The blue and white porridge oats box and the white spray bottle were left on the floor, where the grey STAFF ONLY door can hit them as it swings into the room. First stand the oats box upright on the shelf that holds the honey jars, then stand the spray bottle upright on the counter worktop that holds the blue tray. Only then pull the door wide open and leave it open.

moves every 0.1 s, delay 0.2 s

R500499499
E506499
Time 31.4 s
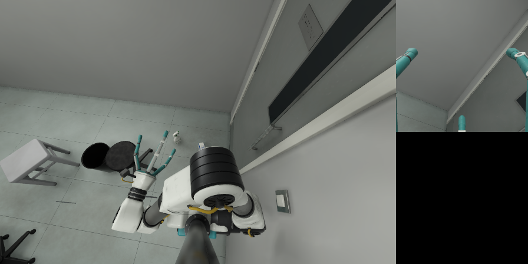C564 R457634306522507597598496479175t500404700i583548700m417548700e508571260 E504563

E521497
E544494
E570490
E597486
E620482
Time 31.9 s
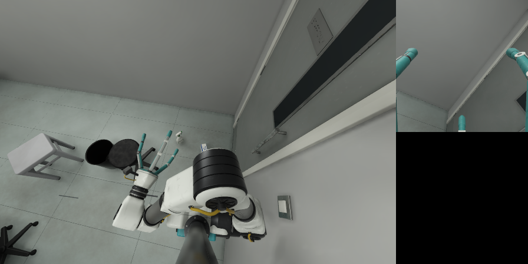C563 R462634309529507595596496471175t500404700i583548700m417548700e510571259 E508563

E641479
E657477
E668475
E675474
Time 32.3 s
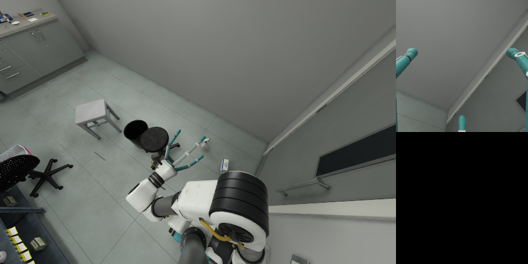C558 R508636316575507566566496425175t500404700i583548700m417548700e522572248 E540558

E676474
E673475
E664476
E650478
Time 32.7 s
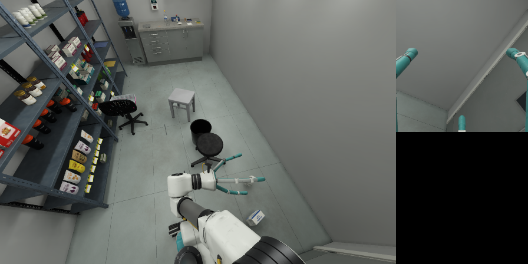C552 R562638286600507497497496400175t500404700i583548700m417548700e527574227 E583552

E632481
E610484
E585488
E558492
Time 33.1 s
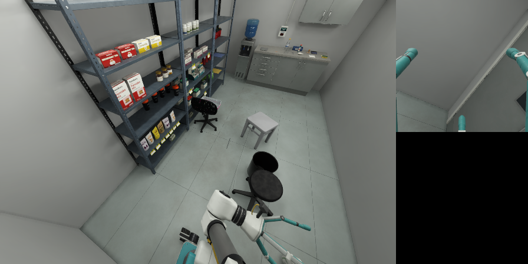C547 R583640236578507437437496422175t500404700i583548700m417548700e519576210 E620546

hold
hold
hold
hold
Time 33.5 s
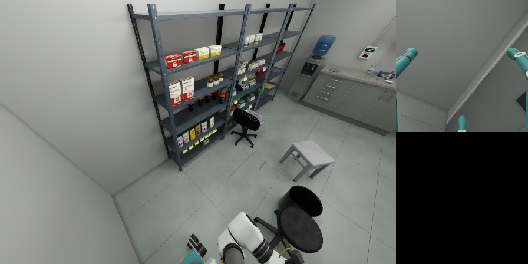C545 R582640215560507420421496439175t500404700i583548700m417548700e514577206 E634544

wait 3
E497500
E485500
E466501
E441503
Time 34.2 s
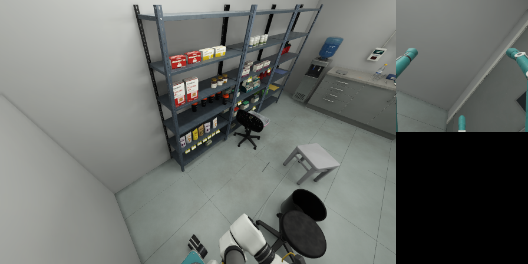C544 R582640214560507420420496440175t500404700i583548700m417548700e514577206 E635544

E416505
E392506
E371507
E353508
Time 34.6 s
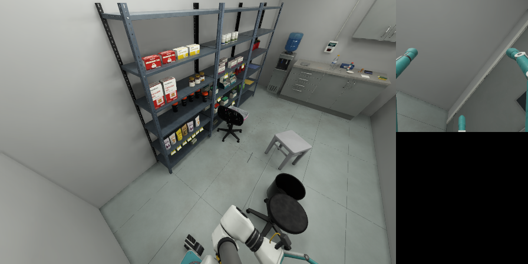C545 R583640232575507434434496425175t500404700i583548700m417548700e518577209 E623545

E339509
E328510
E322510
E320510
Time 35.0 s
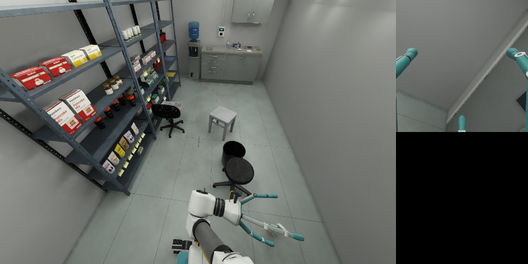C547 R562639285600507497497496400175t500404700i583548700m417548700e527576226 E583547

E323510
E330509
E341509
E356508
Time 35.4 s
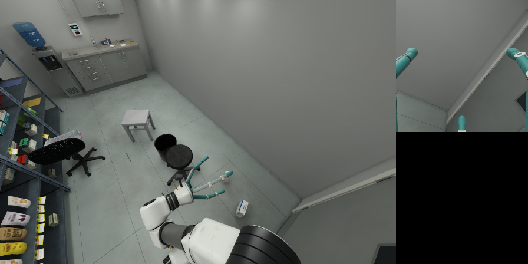C549 R513639312579507560561496421175t500404700i583548700m417548700e523575245 E544549

E375507
E398506
E422504
E449503
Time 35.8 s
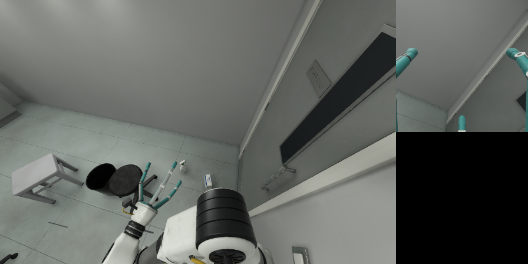C552 R456638302521507598598496480175t500404700i583548700m417548700e508574257 E503551

hold
hold
hold
hold
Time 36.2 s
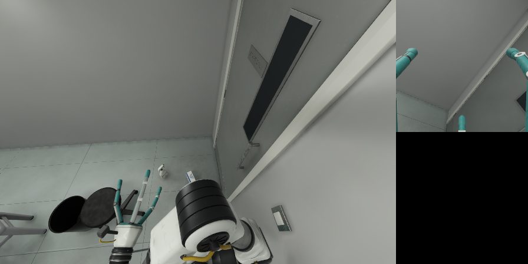C552 R442638291499507600600496501175t500404700i583548700m417548700e502574258 E491552

hold
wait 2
B500502500
B501511500
B501524500
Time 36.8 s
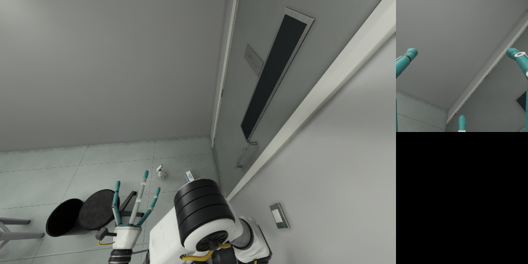C553 R441638290498507600600496502175t500404700i583548700m417548700e501574258 E490552

B502537500
R489501496 B502548501
B503556501
B503561500
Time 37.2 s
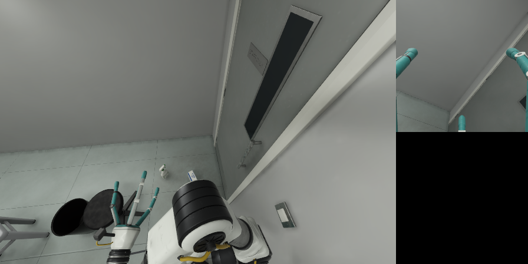C553 R437637290498507600600496503175t500404700i583548700m417548700e495575256 E490552

B503562500
B503561501
B503557501
B502551501
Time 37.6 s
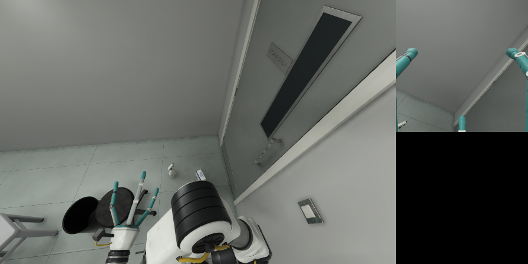C553 R440638290498507600600496502175t500404700i583548700m417548700e500574258 E490552

B502542500
B502531500
B501518500
hold
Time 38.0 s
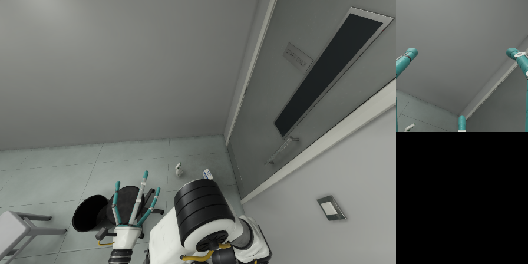C552 R442638291498507600600495502175t500404700i583548700m417548700e506574259 E490552

hold
hold
hold
hold
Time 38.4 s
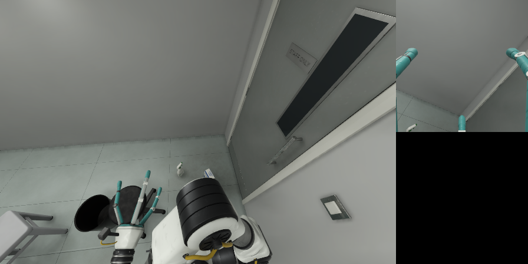C552 R443637291498507600600496502175t500404700i583548700m417548700e504573259 E490552

hold
hold
hold
hold
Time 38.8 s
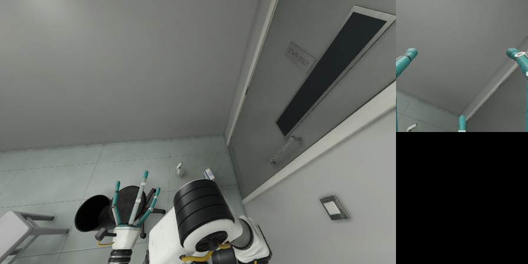C553 R441638290498507600600496502175t500404700i583548700m417548700e501574258 E490552

hold
hold
R500500498
R499501498499500501500
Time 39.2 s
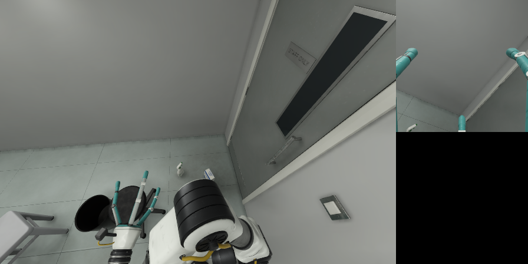C553 R441638290498507600600496502175t500404700i583548700m417548700e502574258 E490552

R498503497497499502500
R497505497496499503500
R496508496494498504500e499503513
R495510495492498505500e498505517
R493512494491498506500e498506520
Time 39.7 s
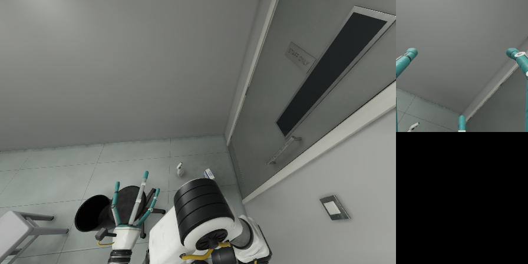C553 R440639290497510599600498503175t500404700i583548700m417548700e501574259 E490552

R492513493489498508500e498507522
R491515491488497509500e498508524
R491516490486497510500e498509527
R490518488484497511500e498511529
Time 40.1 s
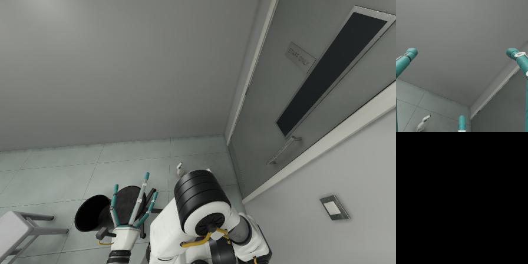C553 R438644288494520598600505505175t500404700i583548700m417548700e501576266 E490552

R489518487482498512500e498513532
R488519484480499513500e498515534
R488518483478500514500e498518536
R488518481477500515500e498521538
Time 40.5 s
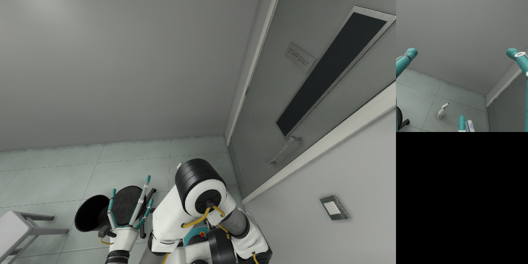C553 R434651284487536593598518506175t500404700i583548700m417548700e500580275 E490552

R487517479475501516500e498524540
R487515477474502516500e498527541
R486514475472503516500e498530542
R486511474470504517500e498534543
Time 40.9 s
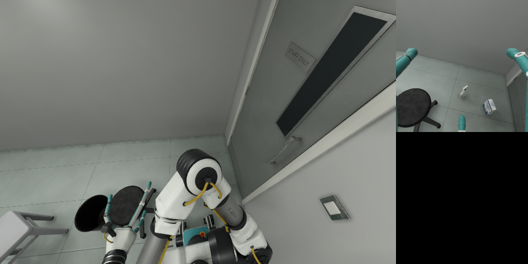C553 R431657279481553583595533501175t500404700i583548700m417548700e499585284 E490552

R486508473468506517500e499537544
R486505473466508517500e499541543
R486502473465509517500e499546542
R486498474463511516500e500550542
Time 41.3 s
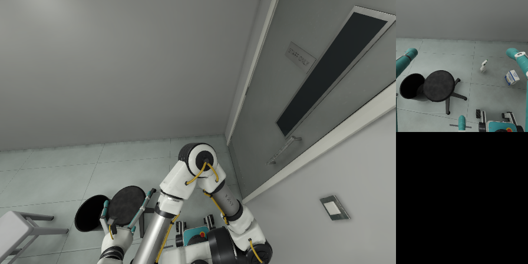C553 R425663268472575560586548481175t500404700i583548700m417548700e498598301 E490552

R486494476462512515500e501553540
R487490478460514514500e501558538
R487487481459515513500e503561536
R488483484457517512500e503566533
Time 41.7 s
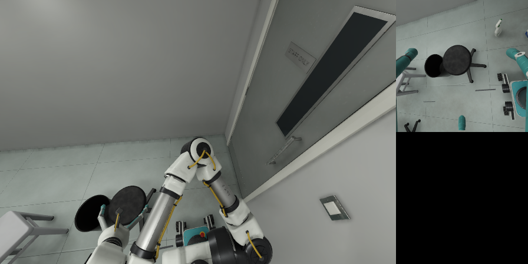C553 R421664260464587535575549456175t500404700i583548700m417548700e498610310 E490552

R488479489456518511500e504570530
R488477493454519509500e504573525
R489475500453520507500e506575521
R490474506452520505500e507577516
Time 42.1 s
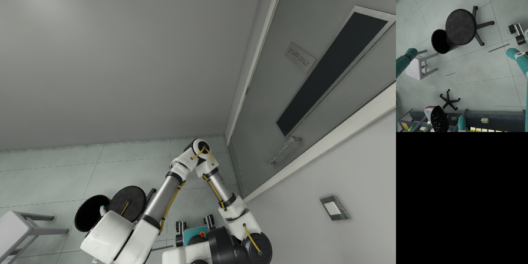C553 R416658251454589496556526422175t500404700i583548700m417548700e498635322 E490552

R490474513452520503500e507580511
R491475520451521502500e508581505
R492477527450521500500e509582500
R494479534449520499500e512582495
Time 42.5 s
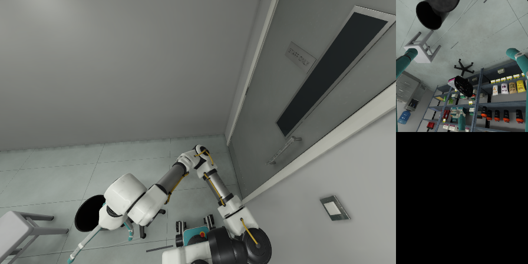C553 R412649251445575464537483409175t500404700i583548700m417548700e500659326 E490552

R495483541449520497500e512581489
R496488548449519496500e513580483
R498495553448518494500e514579477
R500502557448517493500e515578472
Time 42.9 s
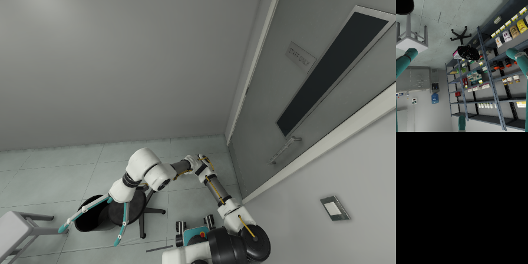C553 R410642259437553444519440422175t500404700i583548700m417548700e503678325 E490552

R502509561448517493500e516575467
R504516564448516492500e516572462
R506524565448515492500e517568457
R508533566448514492500e518565453
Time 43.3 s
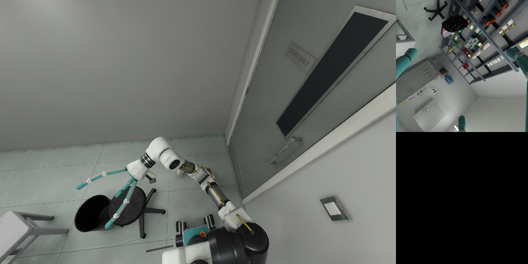C553 R409639278426519435500404472175t500404700i583548700m417548700e508708314 E490552

R510542565449513492500e518560449
R513549563449512492500e519556446
R516557561450511492500e519551444
R522568562449511490500e524547443
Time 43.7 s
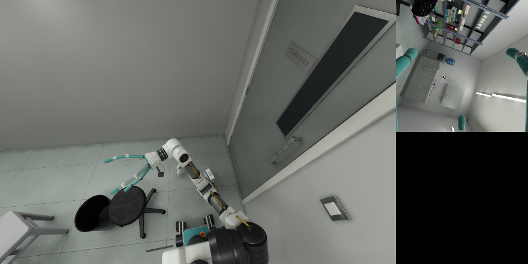C553 R411647300417492444491404528175t500404700i583548700m417548700e514727299 E490552

R536584571446513487500
R554601580442515483500
R573613583440517481500
R588622579440518480500
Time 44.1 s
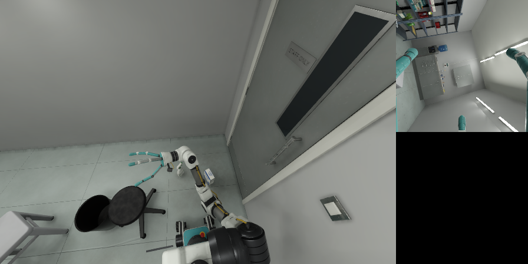C553 R417665320411477462488431571175t500404700i583548700m417548700e520739286 E490552

R597632570442520481500
R600642556447521483500
R601648540453521484500
R602648523459520485500
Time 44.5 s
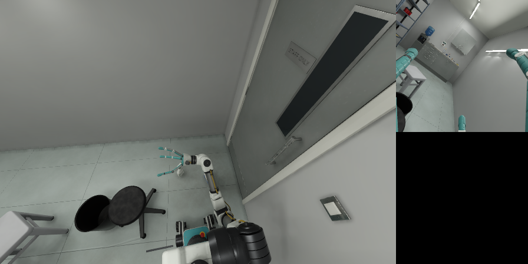C553 R444708351401485498499498600175t500404700i583548700m417548700e547750268 E490552

R603643507463519486500e549502450
R605634495466519486500e544499452
R605623489471521486500e537497454
R605611492481525483500e525497456
